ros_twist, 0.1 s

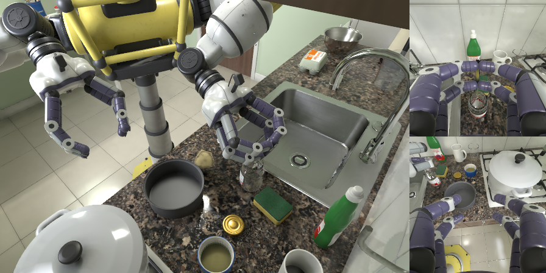R 629 -190 1124, 69 28 -67, 37 -93 0, 88, tips 30 -57 234, 29 57 235, -29 57 235, -29 -57 235. L 820 208 1089, 88 29 -36, 31 -95 0, 0, tips 29 13 209, 29 -11 209, -29 -13 210, -29 12 210. Camera 1160 -87 1569, -67 23 -70, 36 93 -3

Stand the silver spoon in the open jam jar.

right_twist: {linear: {x: 0.000, y: 0.001, z: 0.000}, angular: {x: 0.00, y: 0.00, z: 0.00}}
right_gripper: {position: 0.088}
right_thumb: {thumb_x: 0.000, thumb_y: 0.000, thumb_z: 0.000}
right_index: {index_x: 0.000, index_y: 0.000, index_z: 0.000}
right_middle: {middle_x: 0.000, middle_y: 0.000, middle_z: 0.000}
right_ring: {ring_x: 0.000, ring_y: 0.000, ring_z: 0.000}
left_twist: {linear: {x: 0.010, y: 0.003, z: -0.084}, angular: {x: -0.09, y: 0.26, z: -0.02}}
left_gripper: {position: 0.000}
left_thumb: {thumb_x: 0.000, thumb_y: 0.000, thumb_z: 0.000}
left_index: {index_x: 0.000, index_y: 0.000, index_z: 0.000}
left_middle: {middle_x: 0.000, middle_y: 0.000, middle_z: 0.000}
left_ring: {ring_x: 0.000, ring_y: 0.000, ring_z: 0.000}
